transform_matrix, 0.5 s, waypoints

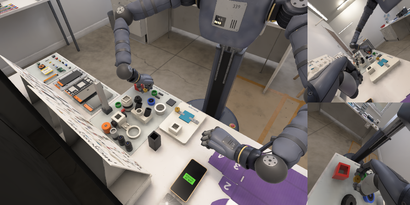R 413 -266 36, 0 0 -100, -96 27 0, 18, tips 15 30 124, 24 62 125, 6 63 125, -10 40 59, -21 40 54. L 572 167 147, -11 -49 -87, 18 85 -50, 0, tips 21 -44 80, 18 -47 124, 6 -44 74, -10 -40 66, -22 -39 60. Base. Camera 942 232 754, -50 -42 -75, -59 80 -5
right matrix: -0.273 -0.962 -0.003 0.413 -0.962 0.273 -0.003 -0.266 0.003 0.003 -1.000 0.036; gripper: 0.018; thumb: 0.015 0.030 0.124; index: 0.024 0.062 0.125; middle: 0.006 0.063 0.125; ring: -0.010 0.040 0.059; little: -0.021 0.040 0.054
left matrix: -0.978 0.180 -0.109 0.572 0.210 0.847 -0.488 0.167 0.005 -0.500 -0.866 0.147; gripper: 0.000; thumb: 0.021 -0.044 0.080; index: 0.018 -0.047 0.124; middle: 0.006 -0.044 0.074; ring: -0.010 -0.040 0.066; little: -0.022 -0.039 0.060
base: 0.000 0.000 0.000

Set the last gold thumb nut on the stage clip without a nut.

right matrix: -0.318 -0.948 -0.004 0.422 -0.948 0.318 -0.004 -0.151 0.005 0.002 -1.000 0.065; gripper: 0.003; thumb: 0.017 0.046 0.119; index: 0.023 0.054 0.122; middle: 0.005 0.055 0.122; ring: -0.011 0.042 0.057; little: -0.021 0.041 0.052
left matrix: -0.978 0.180 -0.109 0.572 0.210 0.847 -0.489 0.167 0.004 -0.501 -0.866 0.147; thumb: 0.022 -0.045 0.081; index: 0.017 -0.048 0.125; middle: 0.006 -0.043 0.074
